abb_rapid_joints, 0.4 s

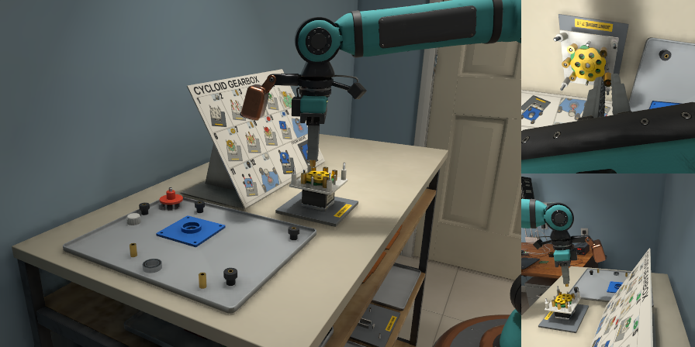R joints -38 -4 101 0 83 8, 497 341 141, 0 0 -100, -51 86 0, 11. Base. Camera -6 1088 399, 62 -72 -32, -76 -65 0
MoveAbsJ [-38.1,-4.2,100.9,-0.2,83.1,7.7], vmax, fine, tool0;
g_MoveTo 10.9;
Set_base [0.0,0.0,0.0];

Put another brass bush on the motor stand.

MoveAbsJ [-38.0,-4.2,102.9,-0.2,81.2,7.7], vmax, fine, tool0;
g_MoveTo 0.0;
